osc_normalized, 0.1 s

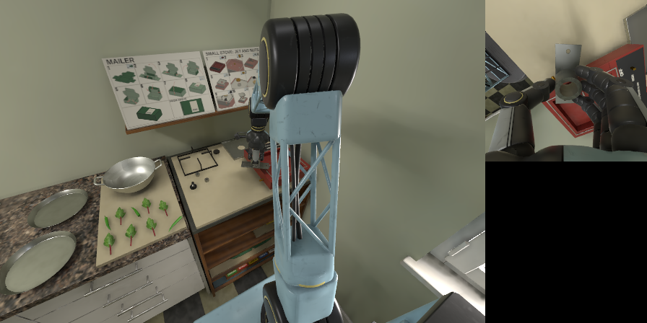R 627 -212 159, 6 -2 -100, 84 -54 6, 43, tips 0 -31 176, 30 24 177, 0 35 179, -30 23 177. Camera 17 165 724, 70 -35 -63, -45 -89 0

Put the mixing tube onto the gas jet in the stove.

[0.012, -0.178, 0.003, -0.005, 0.000, 0.158, 0.63, 0.000, 0.000, 0.000, 0.000, 0.000, 0.000, 0.000, 0.000, 0.000, 0.000, 0.000, 0.000]
